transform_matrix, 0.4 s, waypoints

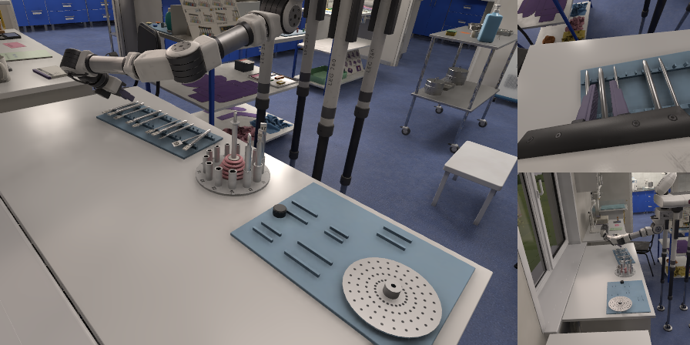R 588 -371 73, -73 -15 -66, -20 98 0, 21. Base. Camera 1138 751 529, -64 -56 -53, -69 72 7
matrix: -0.649 -0.199 -0.734 0.588 -0.134 0.980 -0.147 -0.371 0.749 0.003 -0.663 0.073; gripper: 0.021
base: 0.000 0.000 0.000

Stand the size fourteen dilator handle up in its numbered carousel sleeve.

matrix: -0.635 -0.154 -0.757 0.587 -0.099 0.988 -0.118 -0.383 0.766 0.000 -0.642 0.062
